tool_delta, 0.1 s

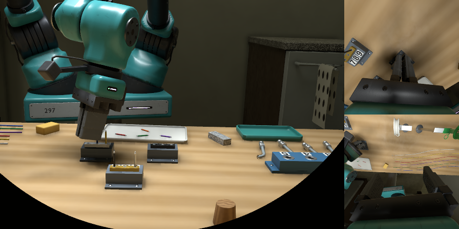R -384 -78 623, 0 100 0, -96 0 -27, 94. L -142 194 633, -20 97 -15, -58 0 81, 6. Camera 1067, 1 24 97, 100 -3 0

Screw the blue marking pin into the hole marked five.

R500500500 L500495500510501466502
